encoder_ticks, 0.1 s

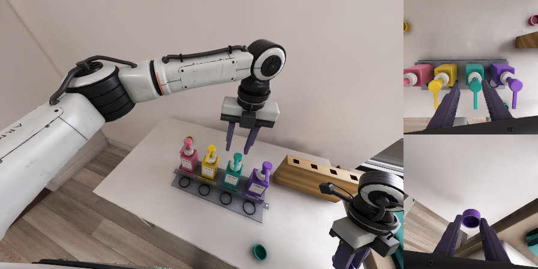R joints 90 83 -119 129 -97 90 28, 199 -384 79, -39 -14 -91, 34 -94 0, 38. L joints 95 -3 -84 73 94 -97 -112, 441 -81 248, -1 0 -100, -15 -99 0, 46. Torso joints 396. Base. Camera 150 7 588, 71 7 -70, 10 -100 0
3076,2987,698,3513,948,3071,2362,38,3132,2012,1088,2880,3120,944,777,46,396,0,0,2048

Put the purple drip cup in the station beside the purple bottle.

3118,2914,753,3582,992,3162,2334,35,3128,2043,1102,2825,3137,925,901,46,396,0,0,2048
